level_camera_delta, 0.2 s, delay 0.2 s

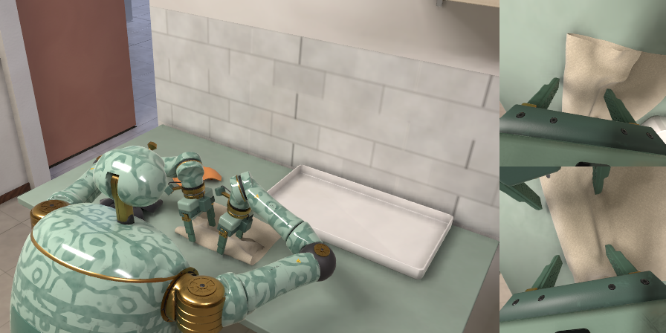R -34 944 1187, -18 98 11, 57 1 82, 82. L -121 944 1242, 16 98 -11, 57 0 82, 85. Base. Camera 972, 1 50 87, 100 -2 0

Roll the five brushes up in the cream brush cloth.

R500510501 L499510500 B500500500
